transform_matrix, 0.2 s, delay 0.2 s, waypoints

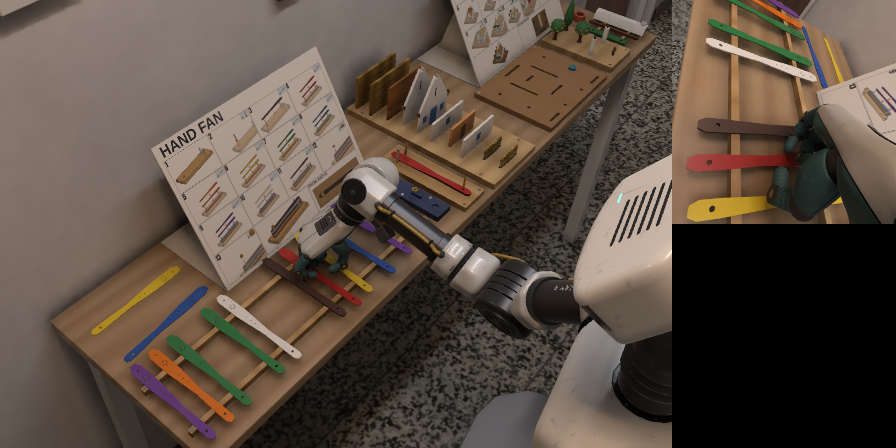R 553 -322 800, -1 -1 -100, 66 76 -1, 9, tips 18 29 106, 18 64 108, 6 43 74, -10 40 66, -21 39 60. Base. Camera 67 446 1866, 36 -60 -72, -86 -51 0
matrix: -0.755 0.655 -0.011 0.553 0.655 0.755 -0.007 -0.322 0.004 -0.013 -1.000 0.800; gripper: 0.009; thumb: 0.018 0.029 0.106; index: 0.018 0.064 0.108; middle: 0.006 0.043 0.074; ring: -0.010 0.040 0.066; little: -0.021 0.039 0.060
base: 0.000 0.000 0.000

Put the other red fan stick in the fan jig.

matrix: -0.979 0.203 0.001 0.553 0.203 0.979 0.010 -0.322 0.001 0.010 -1.000 0.799; gripper: 0.010; thumb: 0.018 0.030 0.107; middle: 0.006 0.043 0.073; little: -0.022 0.039 0.059
